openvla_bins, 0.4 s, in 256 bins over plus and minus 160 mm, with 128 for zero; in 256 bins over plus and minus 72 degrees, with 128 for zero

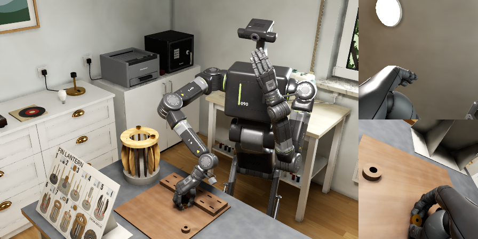R 26 369 1565, 0 90 44, -96 12 -25, 17, tips 15 31 124, 24 61 125, 6 64 125, -10 40 65, -21 39 58. L 329 -244 1475, -34 -82 47, 22 42 88, 96, tips 15 12 123, 21 -106 124, 4 -106 125, -13 -107 122, -28 -104 102. Base. Camera 1885, 0 -90 -44

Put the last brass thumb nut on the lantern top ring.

128 110 119 128 128 128 3 128 130 127 128 126 128 128 126 127 128 128 126 128 128 126 128 128 128 128 128 128 255 128 128 128 128 128 128 128 128 128 128 128 128 128 128 128 128 128 128
